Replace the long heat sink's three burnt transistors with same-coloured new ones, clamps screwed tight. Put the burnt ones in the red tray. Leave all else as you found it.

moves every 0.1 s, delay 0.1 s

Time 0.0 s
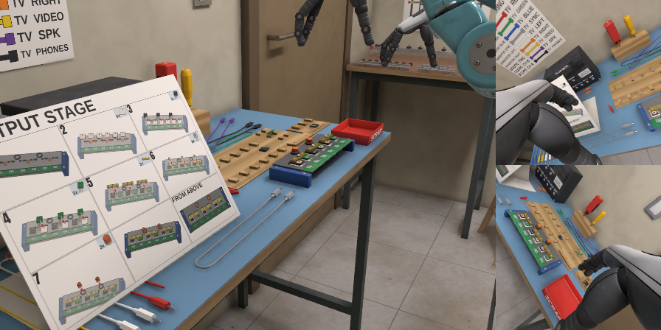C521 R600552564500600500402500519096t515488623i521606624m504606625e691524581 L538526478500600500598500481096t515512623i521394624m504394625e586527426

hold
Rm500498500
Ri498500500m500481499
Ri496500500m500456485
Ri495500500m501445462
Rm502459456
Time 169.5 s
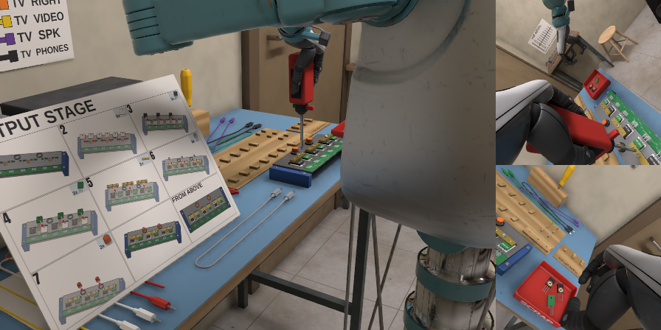C521 R588570580500600500417500556014t517527606i517568607m506543574e672508537 L530556520491598518447511416035t507487624i522438626m504436627e466515444

hold
L500501500500500502500t512453485i497529486
L499503501500500504500
hold
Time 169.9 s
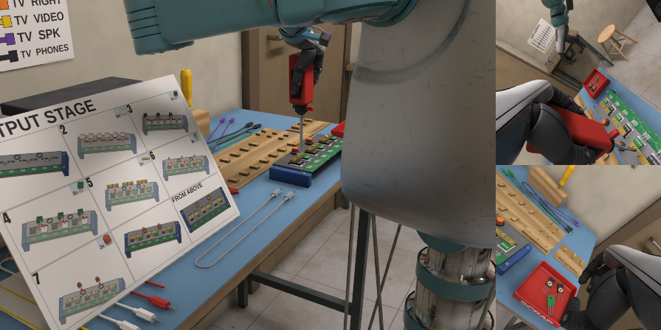C521 R588570580500600500417500556014t517527606i517568607m506543574e672508537 L530556520490598518447510416035t508487624i523438626m504436627e466514444

hold
hold
L500503500500500501500
L500506500500500502500
L500506500
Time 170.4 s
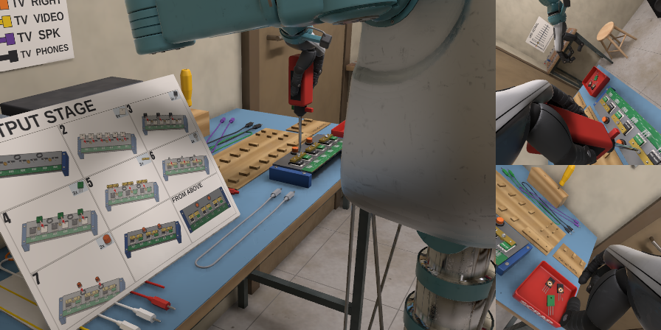C521 R588570580500600500417500556014t517527606i517568607m506543574e672508537 L530557520487598518447509416035t509487624i523438626m504436627e467515445

L500503500
L500503499
L500504499
L500505500
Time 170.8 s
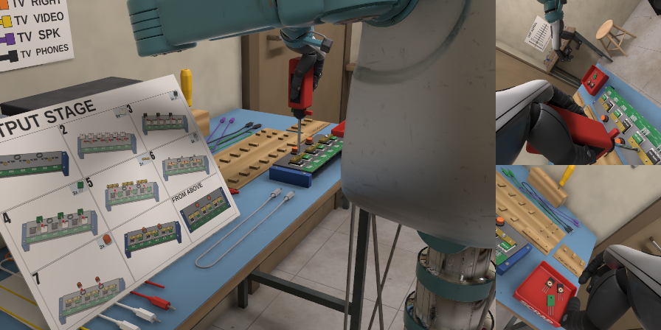C521 R588570580500600500417500556014t517527606i517568607m506543574e672508537 L530559520486597519446508416035t508487624i523438626m504436627e467515445

L500506500
L500508499
L499510499
L499510499
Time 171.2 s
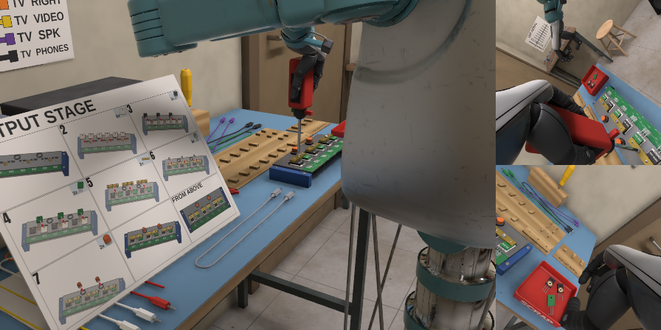C521 R588570580500600500417500556014t517527606i517568607m506543574e672508537 L530559520486597519446509416035t507487624i523439626m504436627e467516445

hold
hold
hold
hold
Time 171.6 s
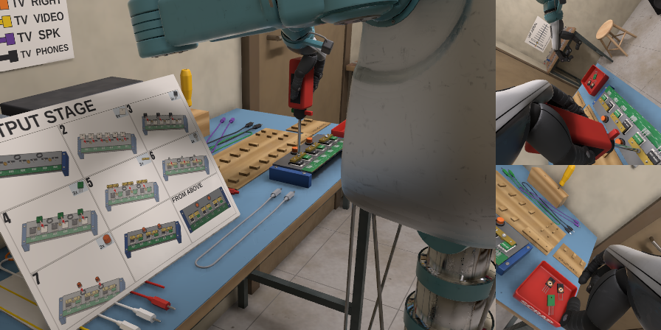C521 R588570580500600500417500556014t517527606i517568607m506543574e672508537 L530559520486597519446509416035t507487624i523439626m504436627e467516445

hold
hold
hold
hold
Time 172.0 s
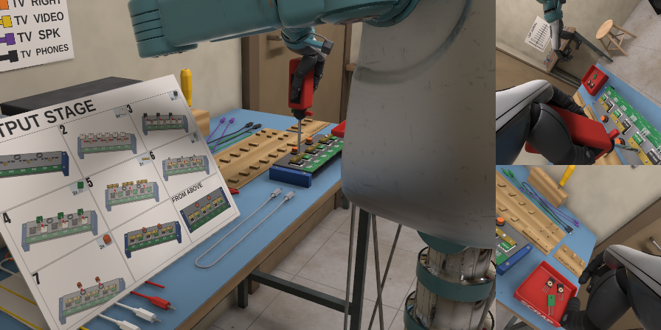C521 R588570580500600500417500556014t517527606i517568607m506543574e672508537 L530559520486597519446509416035t507487624i523439626m504436627e467516445

hold
hold
hold
L499509499
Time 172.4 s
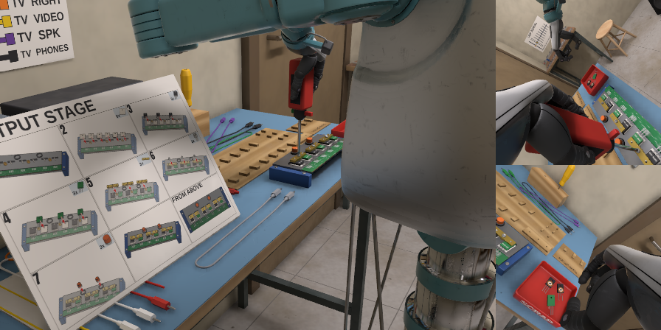C521 R588570580500600500417500556014t517527606i517568607m506543574e672508537 L530559520486597519446509416035t507487624i523439626m504436627e467516445

hold
hold
hold
Lt513453484i497528486
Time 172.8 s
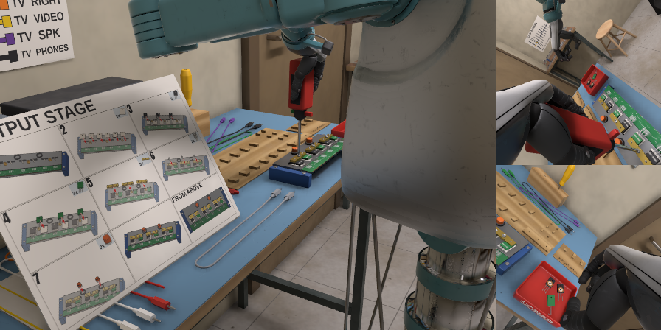C521 R588570580500600500417500556014t517527606i517568607m506543574e672508537 L530560520486597519446509416035t507487624i523439626m504436627e467516445

hold
hold
hold
hold
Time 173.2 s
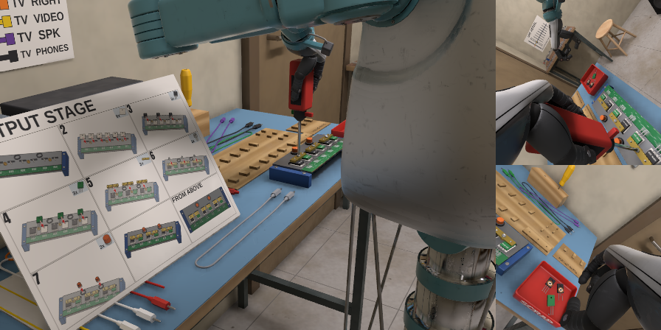C521 R588570580500600500417500556014t517527606i517568607m506543574e672508537 L530560520486597519447508416035t509487624i521438626m504436626e467516445

hold
hold
Lt507453484i499531485m501517492
Lt504453485m501516493
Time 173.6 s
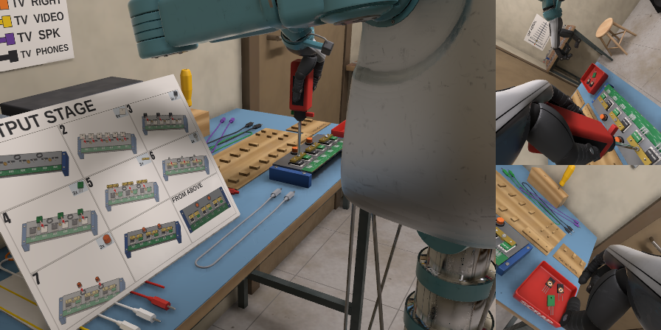C521 R588570580500600500417500556014t517527606i517568607m506543574e672508537 L530560520485597518447508415035t516487624i520436626m503438626e467516446

Lt499453484i499533484m501514493
Lt498453485i500533485m502514493
L503504499
L502498499
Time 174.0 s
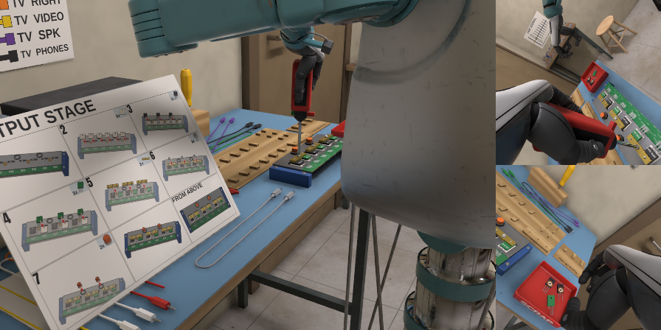C521 R588570580500600500417500556014t517527606i517568607m506543574e672508537 L529560520485597517448507415034t523487624i520435627m502440626e467516446

L502493500
L503487500
L503485500
hold
